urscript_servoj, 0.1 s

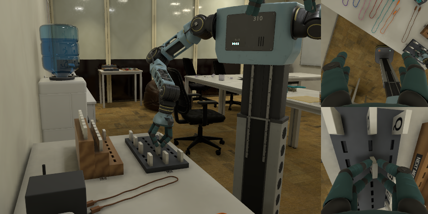R joints 11 61 -58 117 27 -69 91, 336 -276 72, 19 -12 -97, 83 -51 22, 7, tips 19 -11 130, 19 12 130, -19 12 131, -19 -11 131. L joints 138 36 -122 78 -54 98 -56, 503 233 561, 0 0 -100, 0 -100 0, 112, tips 19 66 131, 19 -66 131, -19 -66 131, -19 66 131. Torso joints 823. Base. Camera 1219 461 468, -76 -62 -20, -64 77 1
servoj([0.1915, 1.0669, -1.0124, 2.0403, 0.4752, -1.2100, 1.5807]) # right
rq_move(240) # right
set_thumb([0.019, -0.011, 0.130]) # right
set_index([0.019, 0.012, 0.130]) # right
set_middle([-0.019, 0.012, 0.131]) # right
set_ring([-0.019, -0.011, 0.131]) # right
servoj([2.4052, 0.6345, -2.1297, 1.3647, -0.9441, 1.7095, -0.9853]) # left
rq_move(0) # left
set_thumb([0.019, 0.066, 0.131]) # left
set_index([0.019, -0.066, 0.131]) # left
set_middle([-0.019, -0.066, 0.131]) # left
set_ring([-0.019, 0.066, 0.131]) # left
set_torso([0.823])
set_base([0.000, 0.000, 0.0000])

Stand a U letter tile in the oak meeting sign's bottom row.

servoj([0.2063, 1.1681, -0.9625, 2.1520, 0.5606, -1.2494, 1.5752]) # right
rq_move(255) # right
set_thumb([0.019, 0.001, 0.125]) # right
set_index([0.019, -0.008, 0.120]) # right
set_middle([-0.019, -0.010, 0.120]) # right
set_ring([-0.019, 0.010, 0.119]) # right
servoj([2.4061, 0.6353, -2.1296, 1.3666, -0.9442, 1.7093, -0.9844]) # left
